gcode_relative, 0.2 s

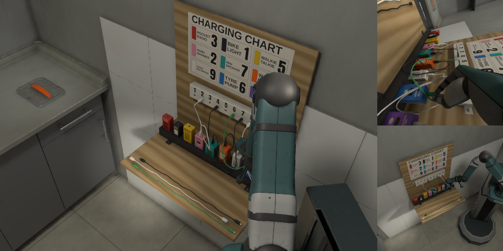R -69 -531 1000, -50 -33 -80, 38 -92 14, 0, tips 16 39 123, 16 53 125, 7 46 63. Base. Camera 268 367 1989, -9 -73 -67, -99 12 0

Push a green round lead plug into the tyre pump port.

G91 G1 X-0.1 Y-0.6 Z-1.4 A0.0 B0.0 C0.0 S0.1
